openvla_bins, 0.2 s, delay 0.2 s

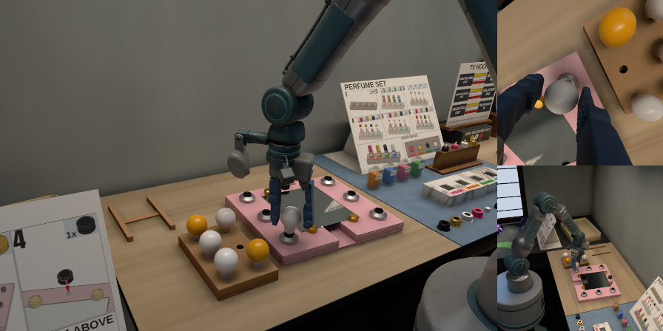R 64 111 853, -4 92 40, -96 -14 24, 54. Base. Camera 514, 4 -92 -39

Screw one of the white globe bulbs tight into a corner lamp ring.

133 132 121 132 43 93 153 128 128 128
